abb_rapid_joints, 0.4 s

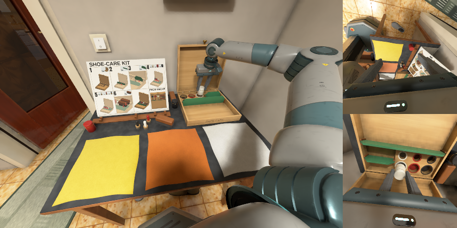R joints 117 63 -115 91 -88 78 -136, 659 -516 84, 25 -8 -97, 30 95 0, 39. L joints 116 60 -86 87 128 -99 -50, 567 336 282, 1 -50 -87, 100 1 0, 128. Torso joints 466. Head -26 41. Camera 130 -37 459, 67 -33 -66, -43 -90 0
T_ROB_R: MoveAbsJ [117.4,63.0,-114.9,90.7,-88.5,78.5,-136.2], vmax, fine, tool0;
T_ROB_R: g_MoveTo 39.2;
T_ROB_L: MoveAbsJ [116.0,59.5,-86.0,87.2,128.3,-98.7,-50.0], vmax, fine, tool0;
T_ROB_L: g_MoveTo 128.0;
Set_torso [466.2];
Set_head [-25.8,41.3];

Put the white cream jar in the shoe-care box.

T_ROB_R: MoveAbsJ [117.0,63.0,-114.9,90.9,-88.7,78.1,-135.9], vmax, fine, tool0;
T_ROB_R: g_MoveTo 24.9;
